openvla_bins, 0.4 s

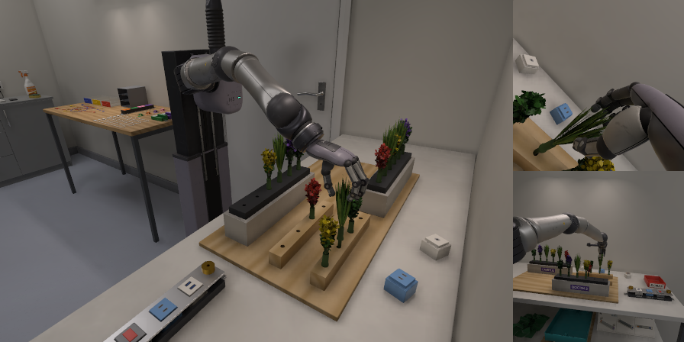R 176 41 564, 22 94 26, 77 0 -64, 39, tips 13 11 105, 18 62 105, 3 63 105, -11 57 102. Base. Camera 453, -3 -91 -41

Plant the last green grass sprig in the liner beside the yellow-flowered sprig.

95 72 130 128 128 128 116 128 128 128 128 128 128 128 128 128 128 128 128 128 128 128
